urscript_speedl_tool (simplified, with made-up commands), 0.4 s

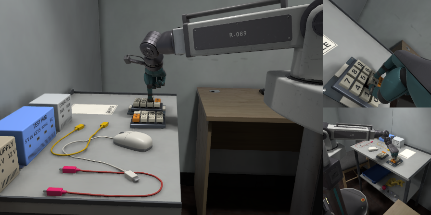R -37 289 1093, 0 100 1, 5 -1 100, 0, tips 15 33 122, 16 64 122, 7 32 70, -8 29 65, -17 31 56. Base. Camera 350, 0 29 96, 100 -2 0

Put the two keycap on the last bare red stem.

speedl(in_tool([0.001, 0.000, 0.006, 0.01, -0.01, 0.01]), a=5)
rq_move(255)
set_thumb([-0.003, -0.028, 0.011])
set_index([-0.004, 0.026, 0.008])
set_middle([0.000, 0.000, 0.000])
set_ring([0.001, -0.001, 0.003])
set_little([0.000, 0.000, 0.000])
set_base([0.000, 0.000, 0.000])
